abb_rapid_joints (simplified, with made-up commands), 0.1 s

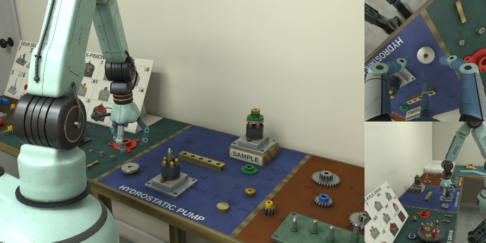R joints -20 18 132 -8 23 2, 318 122 99, 1 -1 -100, 90 43 1, 68, tips 0 -41 146, 36 21 147, -37 21 146. Torso joints 283. Base. Camera -508 -736 657, 73 57 -38, 60 -80 -3
MoveAbsJ [-20.3,17.8,132.2,-8.0,22.9,2.1], v10, fine, tool0;
g_MoveTo 67.5;
Set_thumb [0.0,-41.2,146.1];
Set_index [36.2,21.1,146.9];
Set_middle [-36.5,21.1,146.1];
Set_torso [282.8];
Set_base [0.0,0.0,0.0];

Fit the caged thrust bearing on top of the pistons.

MoveAbsJ [-20.5,23.4,132.2,-9.3,17.1,3.8], v300, fine, tool0;
Set_thumb [0.0,-41.6,146.1];
Set_index [36.1,21.0,147.0];
Set_middle [-36.6,21.2,146.0];
Set_base [-0.1,-0.1,0.0];
